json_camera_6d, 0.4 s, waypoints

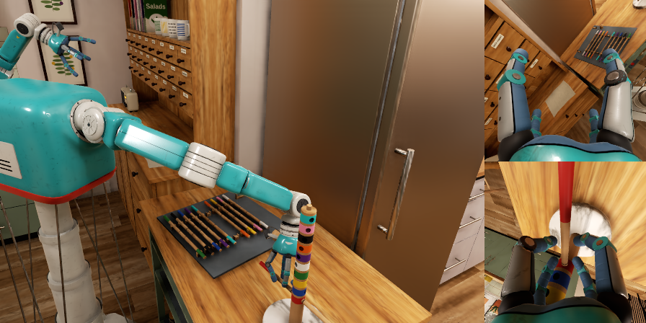R 116 329 923, -13 99 2, 99 13 -6, 38, tips 0 -25 123, 26 0 123, 0 26 123, -25 0 123. L -621 -407 1301, 82 47 33, 22 27 -94, 126, tips 0 73 123, 73 0 123, 0 -73 123, -73 0 123. Base. Camera 1628, 2 -91 -41
{"right": {"position": [0.116, 0.329, 0.923], "rotation": [0.066, -0.006, 0.998, 0.989, 0.134, -0.065], "gripper": 0.038, "thumb": [0.000, -0.025, 0.123], "index": [0.026, 0.000, 0.123], "middle": [0.000, 0.026, 0.123], "ring": [-0.025, 0.000, 0.123]}, "left": {"position": [-0.621, -0.407, 1.301], "rotation": [0.531, -0.839, -0.116, 0.220, 0.269, -0.938], "gripper": 0.126, "thumb": [0.000, 0.073, 0.123], "index": [0.073, 0.000, 0.123], "middle": [0.000, -0.073, 0.123], "ring": [-0.073, 0.000, 0.123]}, "base": [0.000, 0.000, 0.000]}

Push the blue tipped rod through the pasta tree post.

{"right": {"position": [0.105, 0.291, 0.952], "rotation": [0.066, -0.006, 0.998, 0.989, 0.134, -0.065], "gripper": 0.026, "thumb": [0.000, -0.020, 0.123], "index": [0.020, 0.000, 0.122], "middle": [0.000, 0.019, 0.122], "ring": [-0.019, 0.000, 0.122]}, "left": {"position": [-0.621, -0.407, 1.301], "rotation": [0.531, -0.839, -0.116, 0.220, 0.269, -0.938], "gripper": 0.126, "thumb": [0.000, 0.073, 0.123], "index": [0.073, 0.000, 0.123], "middle": [0.000, -0.073, 0.123], "ring": [-0.073, 0.000, 0.123]}, "base": [0.000, 0.000, 0.000]}
